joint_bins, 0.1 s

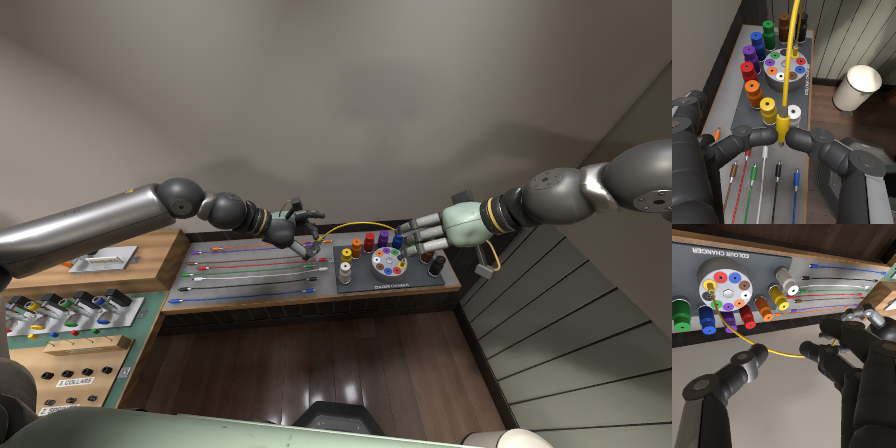R joints 125 68 -114 135 -48 10 47, 464 -142 1135, 29 55 -78, -50 79 37, 30, tips 0 -25 145, 23 41 147, 0 23 147, -23 41 147. L joints 71 63 -78 120 -41 7 158, 508 83 1050, 22 -75 -62, -97 -24 -5, 5, tips 0 10 130, 23 -78 145, 0 -13 131, -23 -77 145. Torso joints 786. Base. Camera 134 6 1514, 69 6 -72, 8 -100 0

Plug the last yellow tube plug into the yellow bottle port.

123 114 132 133 131 112 158 60 128 128 128 128 128 128 128 128 128 128 128 128 128 128 128 128 128 128 128 0 128 128 128 128 128 128 128 128 128 128 128 128 128 128 128 128
